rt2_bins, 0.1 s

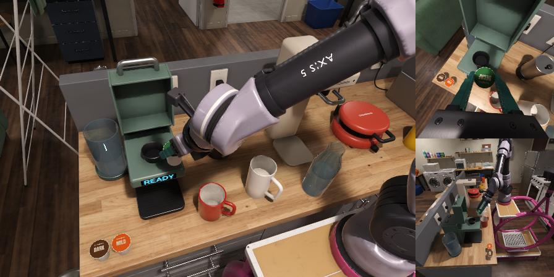R 521 317 1197, 55 23 -80, 39 -92 0, 45. Camera 115 397 1661, 64 -26 -72, -32 -95 5

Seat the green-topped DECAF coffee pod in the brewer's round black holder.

0 125 131 129 128 128 126 121
